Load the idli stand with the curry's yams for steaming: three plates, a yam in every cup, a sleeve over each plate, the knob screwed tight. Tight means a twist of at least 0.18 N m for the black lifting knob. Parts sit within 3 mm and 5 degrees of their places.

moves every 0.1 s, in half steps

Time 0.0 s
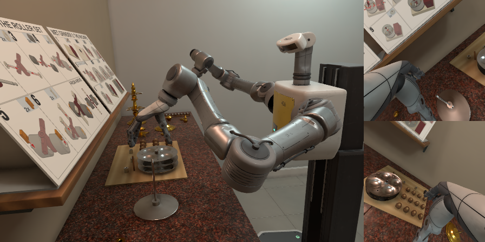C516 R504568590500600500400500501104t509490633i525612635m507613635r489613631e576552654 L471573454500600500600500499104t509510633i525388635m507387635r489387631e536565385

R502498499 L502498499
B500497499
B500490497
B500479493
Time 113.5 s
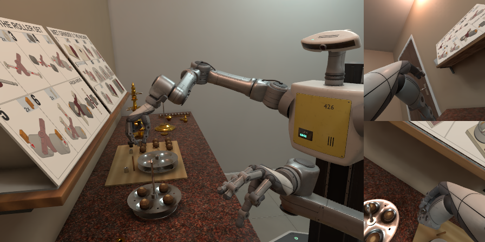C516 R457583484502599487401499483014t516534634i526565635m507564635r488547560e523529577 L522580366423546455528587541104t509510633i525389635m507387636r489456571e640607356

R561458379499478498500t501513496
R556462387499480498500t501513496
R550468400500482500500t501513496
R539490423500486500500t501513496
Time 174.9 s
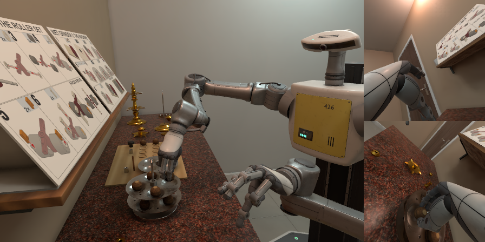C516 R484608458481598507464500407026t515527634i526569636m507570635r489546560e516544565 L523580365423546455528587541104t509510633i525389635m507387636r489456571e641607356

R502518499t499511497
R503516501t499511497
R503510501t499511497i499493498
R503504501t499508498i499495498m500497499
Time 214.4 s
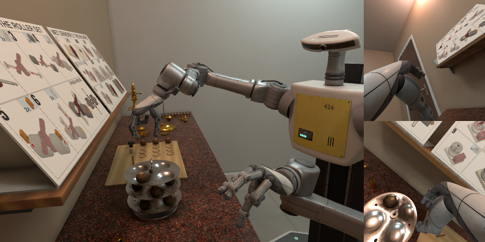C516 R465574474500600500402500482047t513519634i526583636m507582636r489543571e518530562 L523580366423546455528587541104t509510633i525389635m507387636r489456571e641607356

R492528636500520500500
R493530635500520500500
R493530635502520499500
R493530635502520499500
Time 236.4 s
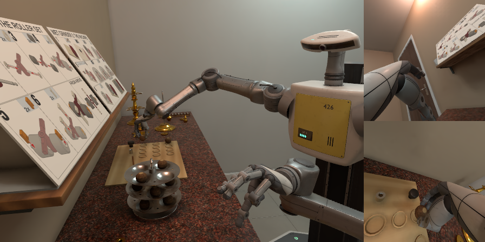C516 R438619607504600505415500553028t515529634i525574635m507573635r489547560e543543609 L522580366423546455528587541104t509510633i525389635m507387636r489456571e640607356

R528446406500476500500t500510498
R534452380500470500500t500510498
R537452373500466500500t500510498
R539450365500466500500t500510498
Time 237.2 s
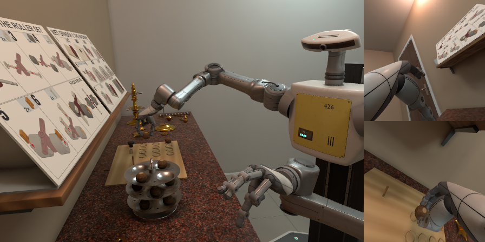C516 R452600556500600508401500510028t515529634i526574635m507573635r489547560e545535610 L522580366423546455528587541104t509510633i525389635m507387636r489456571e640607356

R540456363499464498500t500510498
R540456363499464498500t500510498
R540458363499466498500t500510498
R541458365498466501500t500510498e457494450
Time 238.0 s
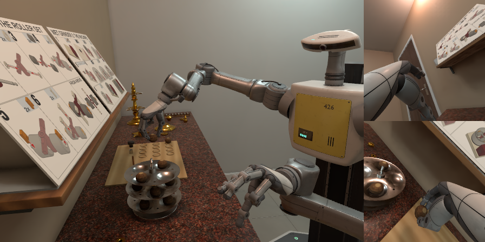C516 R468584500498600507408500461028t515529634i525574635m507573635r489547560e530533592 L523580366423546455528587541104t509510633i525389635m507387636r489456571e640607356

R540464363500466500500t500510498
R540464363498464501500t500510497e458488411
R540466363498464501500t500510497
R540472367498466501500t500510497
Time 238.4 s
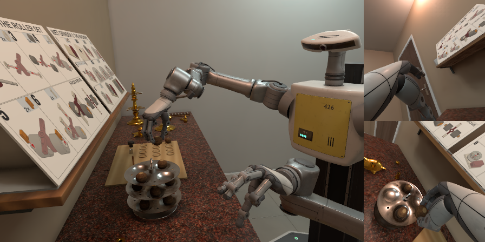C516 R475578472496600506421500439028t515529634i526574635m507573635r489547560e522531574 L523580366423546455528587541104t509510633i525389635m507387636r489456571e640607356

R539486372498466501500t500510498
R534514391498470501500t500510498
R528544415500478500500t500510498e478522429
R517568444500486500500t500510498
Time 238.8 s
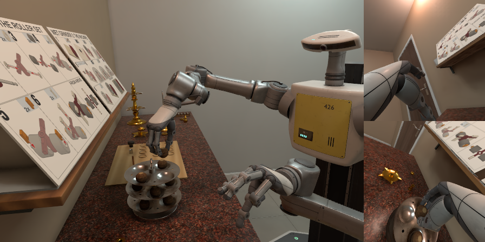C516 R481583451495600506433501425028t515529634i526574635m507573635r489547560e516533557 L523580365423546455528587542104t509510633i525389635m507387636r489456571e640607356

R511576468497490499500t500510498
R504564488t500510498
R502542499t500510498
R503520503t500510498
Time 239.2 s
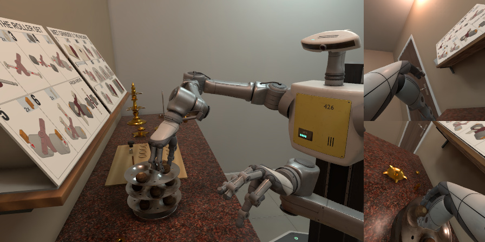C516 R482594448495600504436500423028t515529634i525574635m507573635r489547560e514540554 L522580366423546455528587541104t509510633i525389635m507387636r489456571e640607356

Rt500510497
Rt500510497
Rt500510497
Rt500510498
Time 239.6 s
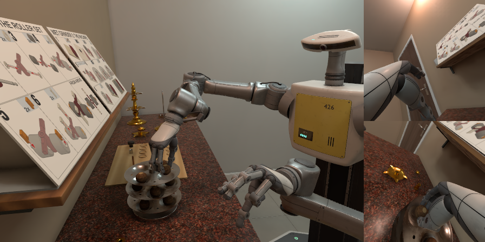C516 R482595448495600504436500423028t515529634i526574635m507573635r489547560e514540554 L523580365423546455528587541104t509510633i525389635m507387636r489456571e641607356

Rt500510498
R501498502t500510498
Rt500510498
R501498504t500510498
Rt500510498
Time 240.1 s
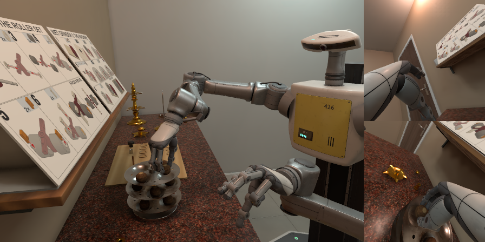C516 R482595448495600504436500423028t515529634i525574635m507573635r489547560e514540555 L523580365423546455528587541104t509510633i525389635m507387636r489456571e640607356

Rt500510498
Rt500510498
R500502500501500502500t500510498
R501510502t500510497
R503518501t500510497
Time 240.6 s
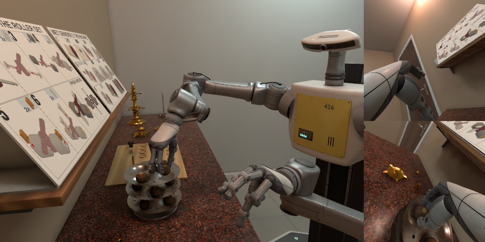C516 R482596448495600505436500423028t515529634i526574635m507573635r489547560e514541555 L523580365423546455528587541104t509510633i525389635m507387636r489456571e640607356

R503518503t500510497
R503514501t500510498
Rt500510498
R503502501t500505499i500497500m500497499
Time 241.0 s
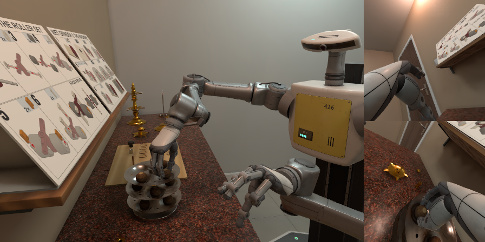C516 R482599448495600505436500423028t515529634i525574635m507573635r489547560e513543555 L523580365423546455528587541104t509510633i525389635m507387636r489456571e640607356

Rt500500499i500501500m500499500
Rt500499500m500501500
hold
Rt500499500i500501500m500501500
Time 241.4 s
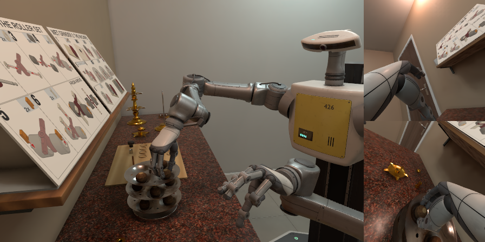C516 R482599448495600505436500423031t515527634i526575635m507574636r489547560e513543555 L523580365423546455528587541104t509510633i525389635m507387636r489456571e640607356

Ri500502500m500502500
Rt500497500i500503500m500504500
Rm500504500r500499502
Ri500501500r500499505
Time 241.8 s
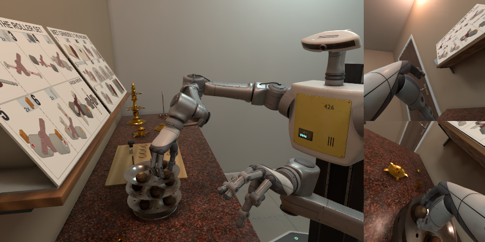C516 R482599449495600505436500423036t514525634i526578635m507577636r489547561e513543555 L523580365423546455528587541104t509510633i525389635m507387636r489456571e640607356

Rt500498500r500499506
Rr500499506
Rr500499505
Rr500498504
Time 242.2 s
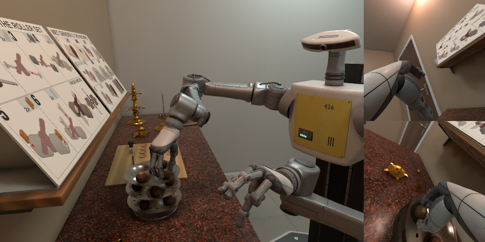C516 R482599449495600505436500423039t514524634i526578635m507578636r489545568e513543555 L523580365423546455528587541104t509510633i525389635m507387636r489456571e640607356

Rr500499503
hold
R501492502r500500501
R501480502
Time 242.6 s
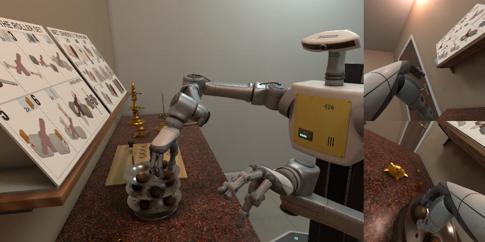C516 R482598449495600505436500423039t514523634i526578635m507578636r489544571e513543555 L523580365423546455528587541104t509510633i525389635m507387636r489456571e640607356

R501458504
R501434508500502500500e507462502
R501420525500508500500t499496500i500504500m500504499e512452515
R499420549498514501500
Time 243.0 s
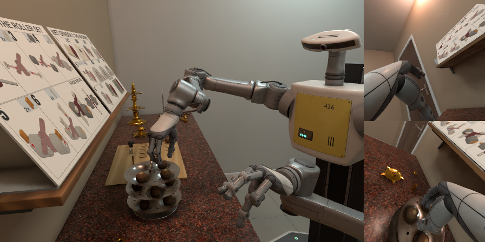C516 R482585452495600505433500426042t514522634i526580635m507580635r489544571e515536557 L523580365423546455528587542104t509510633i525389635m507387636r489456571e641607356

R498442580498520501500t499496500i500504500m500504500
R497470610497528499500
R496498630497534499500
R495514639497536499500e543498601
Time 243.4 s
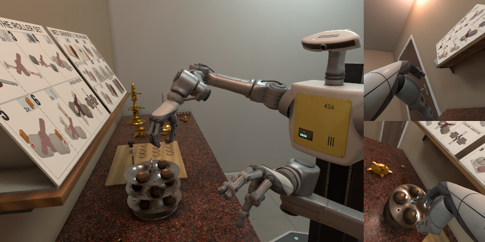C516 R481581474495600503419498441048t513519634i526583635m507583635r489544571e521532574 L523580366423546455528587541104t509510633i525389635m507387636r489456571e641607356

R496522641497536499500
R496524641497536499500
R496524641497536499500
R494526641497538499500
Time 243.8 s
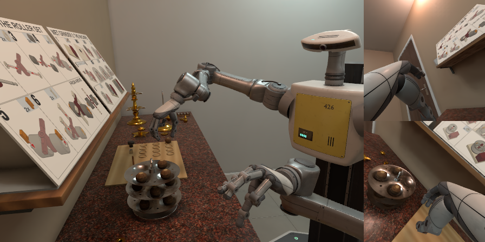C516 R480585503496600501407497463048t513519634i526583635m507583635r489544571e533533595 L523580366423546455528587541104t509510633i525389635m507387636r489456571e641607356

R496526641497538499500
R496526641497536499500
R495528639499536498500
R497530638499536498500
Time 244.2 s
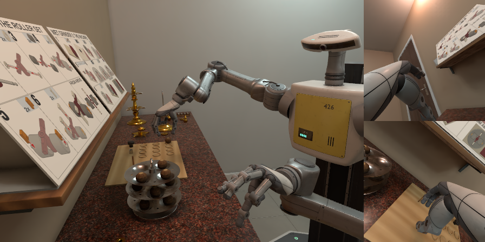C516 R478591531497600500401497488048t513519634i526583635m507583635r489544571e548532611 L523580366423546455528587541104t509510633i525389635m507387636r489456571e640607356

R497530638497536499500
R497530638498536501500
R497530638498536501500
R497532638497536499500
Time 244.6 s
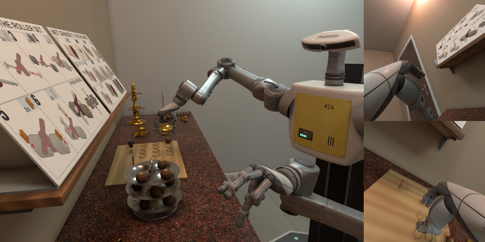C516 R477598560497600498401498514048t513519634i526583635m507583635r489544571e564529620 L523580366423546455528587541104t509510633i525389635m507387636r489456571e640607356

R496532636497536499500
R496534636498536501500e543494518
R496534636498536501500e535498514
R496534636498536501500e528500511
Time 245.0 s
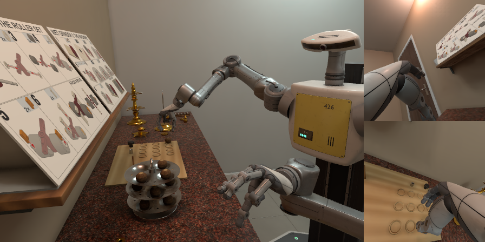C516 R476606588497600496408499539048t513519634i526583635m507583635r489544571e574527624 L522580366423546455528587541104t509510633i525389635m507387636r489456571e640607356

R497536634497536499500
R497532627498536501500
R498536608498530501500
R500546579500522500500
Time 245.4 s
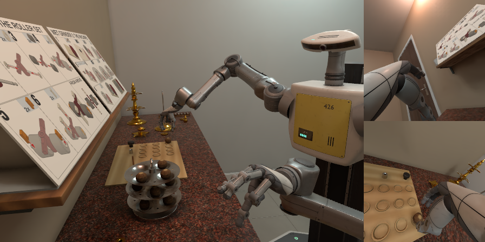C516 R475614612496600494419500558048t513519634i526583635m507583635r489544571e577527625 L523580366423546455528587541104t509510633i525389635m507387636r489456571e640607356

R501548549500512500500
R501538521501506502500
R502522506
R502508499
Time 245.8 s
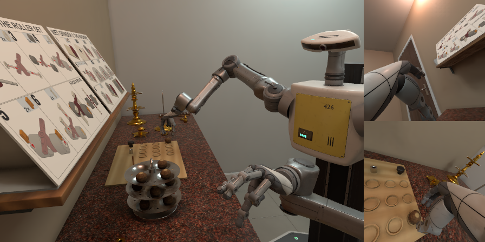C516 R475621617496600494421500562048t513519634i526583635m507583635r489544571e574528625 L522580366423546455528587541104t509510633i525389635m507387636r489456571e640607356

hold
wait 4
R503496497
hold
R503496497
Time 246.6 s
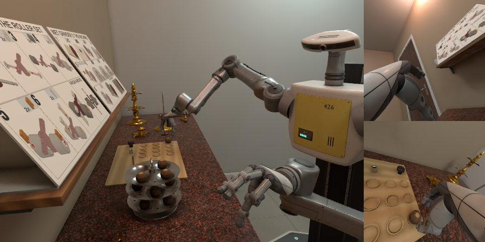C516 R475621617496600495421500562048t513519634i526583635m507583635r489544571e574528625 L522580366423546455528587541104t509510633i525389635m507387636r489456571e640607356

hold
hold
R501506497
R502516495t500502500i500499500m500498500
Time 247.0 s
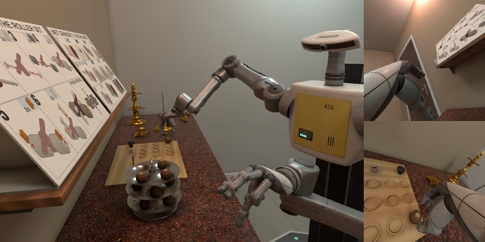C516 R475621616496600495421500562048t513519634i526583635m507583635r489544571e574528624 L523580366423546455528587541104t509510633i525389635m507387636r489456571e640607356

R502528495t501506500i500495500m500495500
R502534495m500495500
R501532497i500495500m500495500
R501522497500500500500t501503500i500496500m500495500
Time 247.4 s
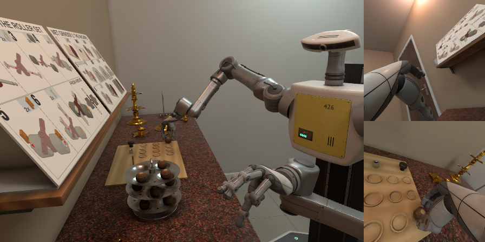C516 R475628616496600495421500562037t514524634i526578635m507578635r489544571e570530624 L522580366423546455528587541104t509510633i525389635m507387636r489456571e640607356

R502510499t500503500i500496500m500495500
Rt500503500i500496500m500495500
Rt501503500i500496500m500495500
Rt501504500i500496500m500495500
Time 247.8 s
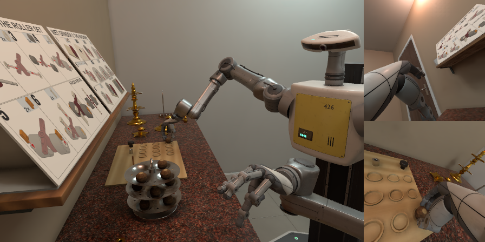C516 R475630616496600495421500562029t515527634i526573635m507571636r489544571e569530623 L523580366423546455528587541104t509510633i525389635m507387636r489456571e640607356

Rt500499500i500495500m500500499
Rt500503500i500499500m500498499
Rt501508498i499498499m500496498r500500498
Rt501510498r500500497
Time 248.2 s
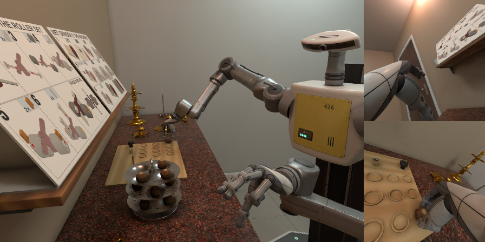C516 R475630616496600495421500562028t515527634i526572635m507571635r489544570e569530623 L522580366423546455528587541104t509510633i525389635m507387636r489456571e640607356

Rt501509498r500500497
Rt501508498i500496499m499495499r500500497
R502494499t500508499r500500497
R502486499t500508498r500500497
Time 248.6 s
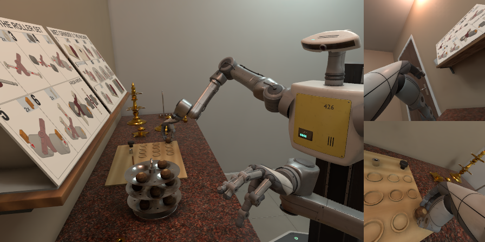C516 R475630616496600495421500562027t515528634i526571635m506571636r489544566e569530623 L522580366423546455528587541104t509510633i525389635m507387636r489456571e640607356

R503474497
R502454489t500508498r500501497
R499438475500498500500
R495442446500494500500
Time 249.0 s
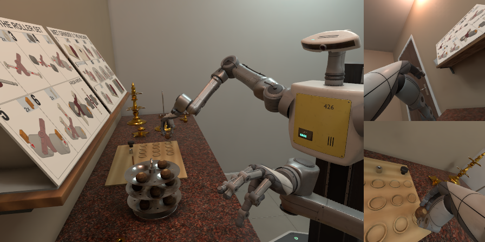C516 R474620612496600494421500561027t515528634i526571635m506571636r489545563e572528624 L523580366423546455528587541104t509510633i525389635m507387636r489456571e640607356

R492454417500490500500t500508498r500501498
R489462391500488500500t500508498m500494498
R487460376500488500500t500508499r500501498
R488460368500486500500t500509498i499496499r500501499
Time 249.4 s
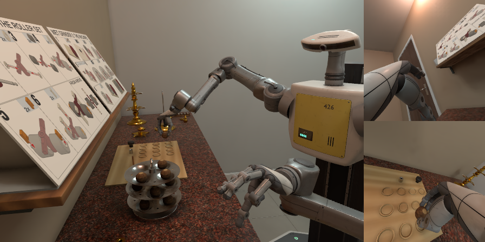C516 R471612590496600494416500555027t515528634i526571635m506570636r489546561e569529623 L522580366423546455528587541104t509510633i525389635m507387636r489456571e640607356

R488460366500486500500t500511498m500493498
R488464368500486500500t500512497i499495499
R486464366500486500500t500512497
R488466368499486498500t500511497m500493497e428512457
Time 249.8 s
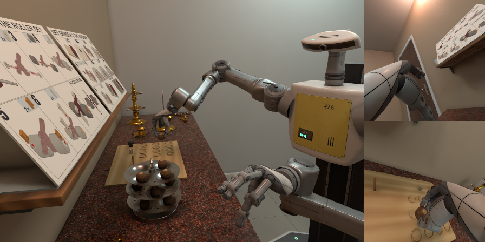C516 R468605563497600494411500546026t515528634i526571635m507570636r489546561e557533617 L522580366423546455528587541104t509510633i525389635m507387636r489456571e640607356

R488464366500486500500t500511498
R488464366500484500500t500511498
R488470368500484500500t500511497i499496499
R486470366498486501500t500512497
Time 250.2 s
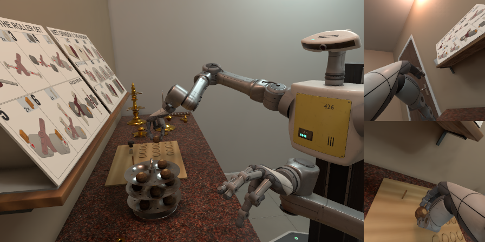C516 R465599535498600494407500536026t515528634i525570635m507570635r489546561e541535606 L522580366423546455528587541104t509510633i525389635m507387636r489456571e640607356

R488472366498486501500t500512497e425506415
R488470366498486501500t500512497e431498408
R488472366500486500500t500512497
R488474366500486500500t500510498i500497499m500494498
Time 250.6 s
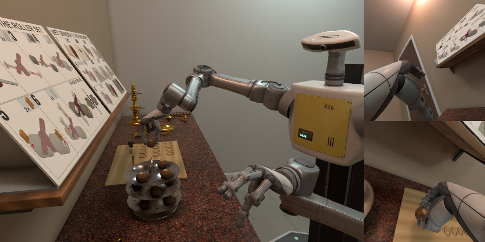C516 R462594508499600494404501527026t515528634i525571635m507570635r489546561e528535588 L523580366423546455528587541104t509510633i525389635m507387636r489456571e640607356

R488476366498486501500t500511497i500496499
R488476366499486503500t500511497
R488476368499486503500t499511497
R490480378499486503500t499511498m500493497e468500392
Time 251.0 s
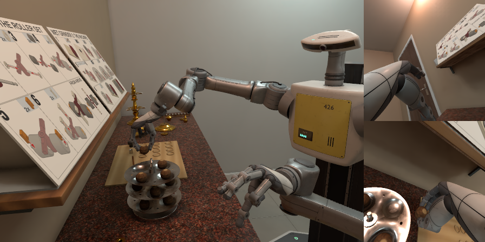C516 R459590480499600494402500517026t515528634i526571635m507570636r489546561e517536567 L522580366423546455528587541104t509510633i525389635m507387636r489456571e640607356

R489486393498488501500t499511498i499496499e478496402
R493504419498490501500t499511498e484506423
R497520446t499512497e487518443
R496530474499498503500t499512497e491524469
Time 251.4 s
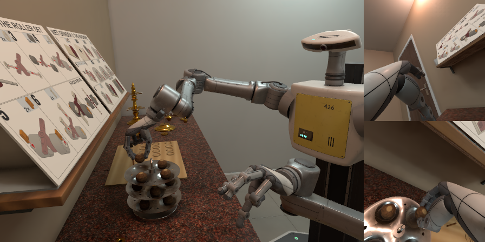C516 R458591465500600493401501512026t515528634i526570635m507570635r489546561e514537551 L523580365423546455528587542104t509510633i525389635m507387636r489456571e640607356

R499528492t499512497
Rt499512497
R503504503t499511497
Rt499511497
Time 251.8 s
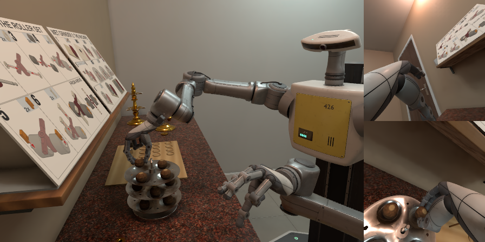C516 R457595464499600493401500512026t515528634i526570635m507570635r489546561e513539550 L523580366423546455528587541104t509510633i525389635m507387636r489456571e641607356

Rt499511497
Rt499512497
Rt499512497
R501498502t499512497
R501500504t499511497
Rt499511497
Rt499511497
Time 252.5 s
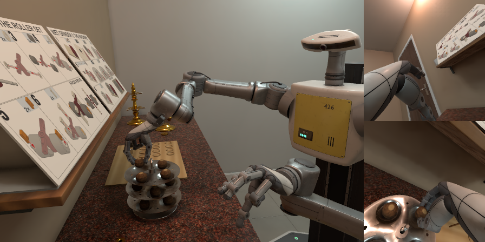C516 R457595464499600493401500512026t515528634i526570635m507570635r489546561e513539551 L523580365423546455528587541104t509510633i525389635m507387636r489456571e641607356

Rt499511497
Rt499511498
R503502501t499511498
R503508501t499511498
R503514501t499512497
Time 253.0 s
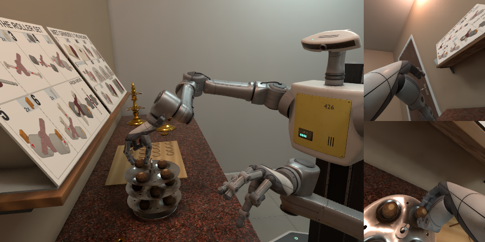C516 R457596464499600493401500512026t515528634i526570635m507570635r489546561e513540551 L523580365423546455528587541104t509510633i525389635m507387636r489456571e641607356

R503516501500498500500t499512497
R503514501t499512497
R503508501t499511497
Rt499506499i500498500m500497499
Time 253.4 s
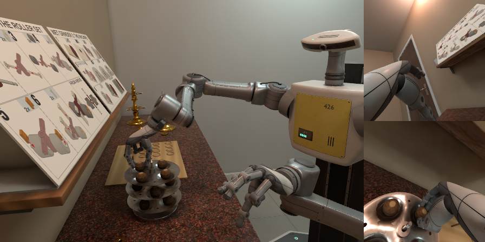C516 R457599464499600493401500511026t515528634i526570635m507570635r489546561e513541551 L523580365423546455528587541104t509510633i525389635m507387636r489456571e641607356

Rt500500501i500499500m500499500
Rt500499500i500501500m500501500
hold
Rt500500499i500502500m500501500
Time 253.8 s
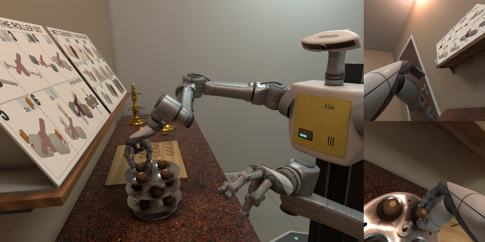C516 R457599464499600493401500511029t515526634i526572635m507571635r489546561e513542551 L523580365423546455528587541104t509510633i525389635m507387636r489456571e641607356

Rt500499500i500502500m500501500
Rt499496500i500505500m500505500
Ri500505500m500507500r500498505
Rt500498500r500499506
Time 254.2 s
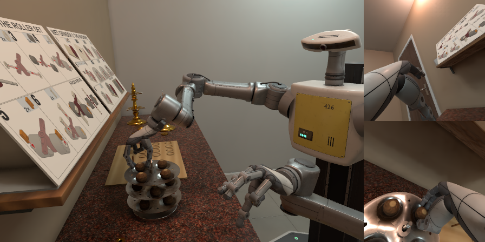C516 R457599464499600493401500511037t514523634i526576635m507576636r489546562e513542551 L523580365423546455528587541104t509510633i525389635m507387636r489456571e641607356

Rr500499506
Rt500501500r500499506
hold
Rr500499503
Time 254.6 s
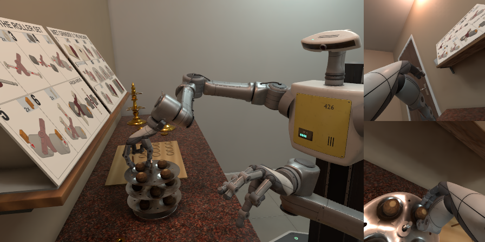C516 R457599464499600493401500511039t514523634i526578635m507579636r489544570e513542551 L523580365423546455528587541104t509510633i525389635m507387636r489456571e641607356

hold
hold
R503488501
R501476502t500501500i500499500m500498500
R498464511t500503500
